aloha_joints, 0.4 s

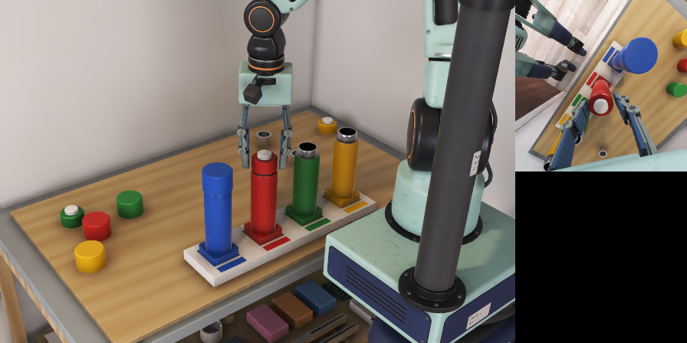R joints 45 22 61 128 -28 45 -106, 388 53 216, 0 0 -100, 64 77 0, 57. Torso joints 422. Base. Camera -491 762 864, 67 -53 -52, -61 -79 1
[0.777, 0.389, 1.057, 2.227, -0.494, 0.780, -1.842, 0.41, 0.422, 0.000, 0.000, 0.000]

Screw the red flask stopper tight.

[0.808, 0.409, 1.099, 2.228, -0.526, 0.792, -1.996, 0.41, 0.422, 0.000, 0.000, 0.000]
